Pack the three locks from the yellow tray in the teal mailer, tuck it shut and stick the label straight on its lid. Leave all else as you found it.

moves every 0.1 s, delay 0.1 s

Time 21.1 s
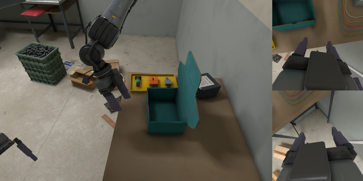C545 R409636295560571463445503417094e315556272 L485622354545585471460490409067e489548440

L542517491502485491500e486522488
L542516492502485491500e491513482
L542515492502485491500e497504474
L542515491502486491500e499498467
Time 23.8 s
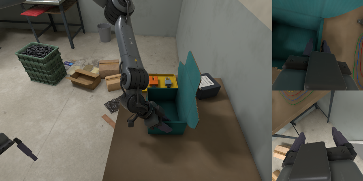C545 R408636295560571463445503417094e315556272 L532649346569572499499500400032e481556416

hold
L500500500500500500496
hold
L500500500500500500496
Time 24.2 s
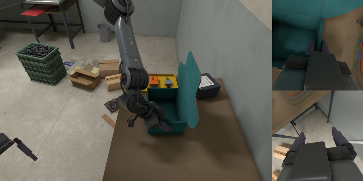C545 R408636295560571463445503417094e315556272 L532649346569572499499500400024e481556416

hold
L500500500500500500496
hold
L500500500500500500496
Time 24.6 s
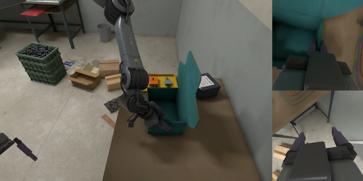C545 R408636295560571463445503417094e315556272 L532649346569572499499500400016e481556416

hold
L500500500500500500496
hold
L494500497500501500496
L484499492500504500505e501498499
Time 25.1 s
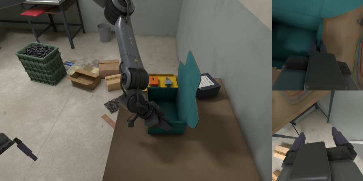C545 R408636295560571463445503417094e315556272 L532649346569572499499500400014e481556416

L476498489500506500500e501498499
L475498488500506500500e500500499
L474500488500506500500e499501498
L474499487500506500500
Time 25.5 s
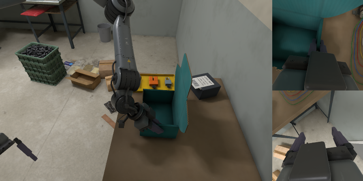C545 R408636295560571463445504417094e315556272 L522649341569572493490500400014e481555416

L474499488500506500500
L474500488501506500500
L475501489501506500500
L478501490500505499500
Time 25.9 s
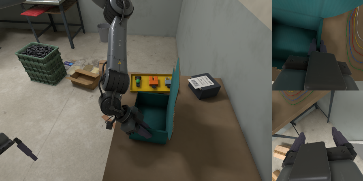C545 R408636295560571463445503417094e315556272 L510649336568572487481500402014e481556415

L481501491500505499500
L482501492500505500500
L487501494500503500500
L494501497
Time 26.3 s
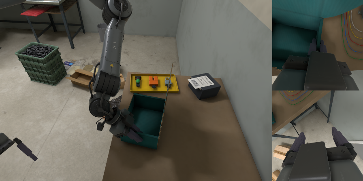C545 R408636295560571463445503417094e315556272 L502649332567572482473500404014e479557413

hold
hold
L500500500500500500526
Le502497498
hold
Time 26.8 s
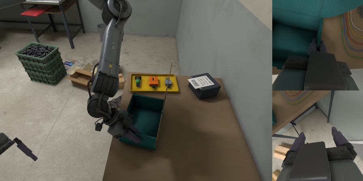C545 R408636295560571463445503417094e315556272 L501649332567572482473500404014e479557412

hold
hold
hold
hold
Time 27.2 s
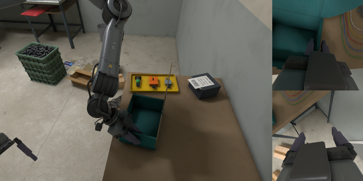C545 R408636295560571463445503417094e315556272 L501649332567572481473500404028e479556412

hold
L498498501
L485485504
L473472509
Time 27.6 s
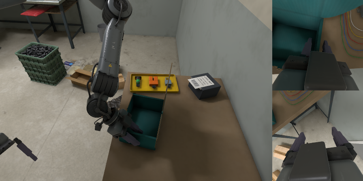C545 R408636295560571463445503417094e315556272 L500648332567572482473500404040e479557412

L472467515501502501500
L480469520504505502500
L496477527507508504500e504502535
L509486533509511505500
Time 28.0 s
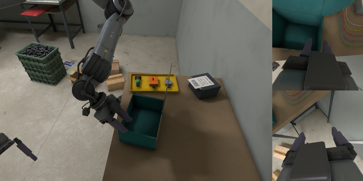C545 R408636295560571463445504417094e315556272 L489635339564574481468503405040e480559424

L515490535510512505500
L516492536511513506500
L514492535511513506500e509486530
L515491535510512506500e510481527
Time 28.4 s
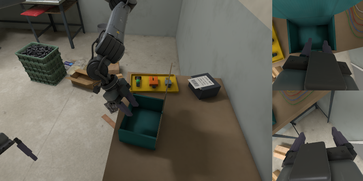C545 R408636295560571463445504417094e315556272 L496630355553582481450513415040e484556439

L515491535510512506500e509480526
L515492536510512506500e507480526
L515493537510513506500e505479526
L515494537510513506500
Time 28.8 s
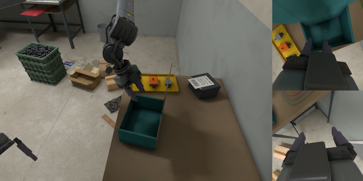C545 R408636295560571463445504417094e315556272 L502626371543589485433520429040e488547452

L515498538509513507500
L515501539508513507500
L515504541508514507500
L515507542507514507500
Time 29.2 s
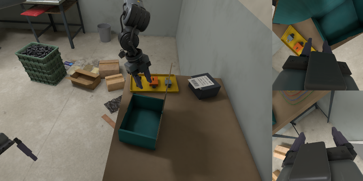C545 R408636295560571463445504417094e315556272 L509626388531595490418521447040e488539465

L515509542506514507500
L514511542506514507500
L514514540505514507500
L513518538505515508500
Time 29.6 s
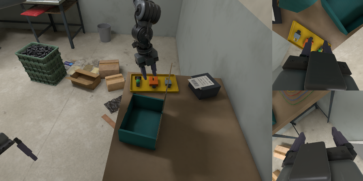C545 R408636295560571463445504417094e315556272 L515629404520598494408517466040e485533475

L513522535505515508500e499497503
L512525533504515507500e501500498
L512526533503515507500
L511525530503514507500
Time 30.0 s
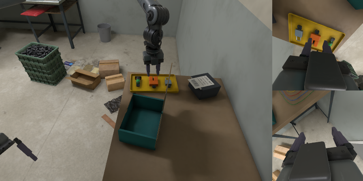C545 R408636295560571463445503417094e315556272 L521640422506600498401506492040e484532477

L507516518502508505500
L502505505
hold
hold
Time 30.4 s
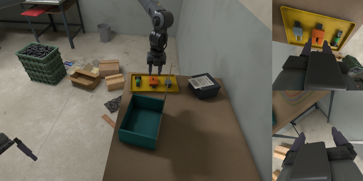C545 R408636295560571463445503417094e315556272 L524646429500600499400500502040e485534475

L500499500501500500538
hold
hold
hold
